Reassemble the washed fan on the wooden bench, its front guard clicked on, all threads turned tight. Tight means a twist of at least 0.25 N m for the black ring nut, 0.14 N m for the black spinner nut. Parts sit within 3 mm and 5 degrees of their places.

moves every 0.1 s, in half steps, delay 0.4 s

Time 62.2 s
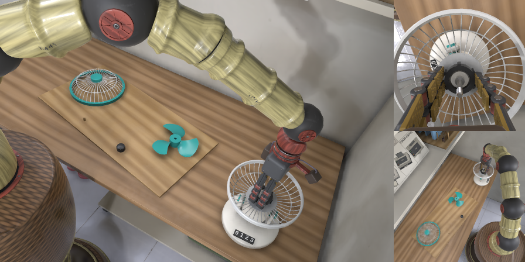C546 R567672366500600500577499563051e475551361

R497498498497616501500
R497498498499616502500
R497498498499614502500
R497498498499614502500
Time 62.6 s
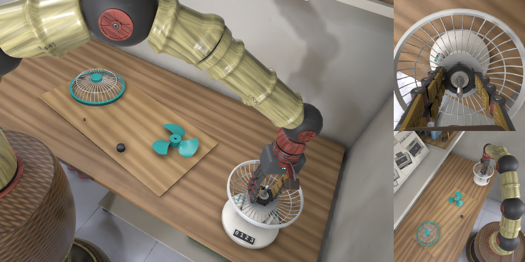C546 R567672366501600501599499490051e475551361

R497498498498614503500
R495498497498614503500
R495498497499614502500
R495498497499616502500
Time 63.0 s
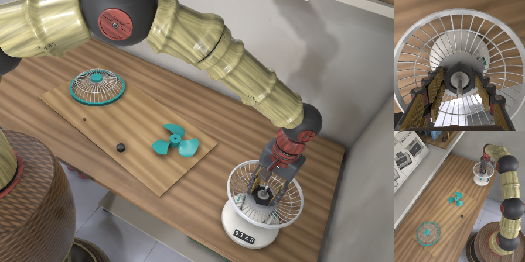C546 R567672366501600501562500422051e475551361

R495498497499616502500
R494498499499614502500
R494498499499614502500
R494498499499614502500
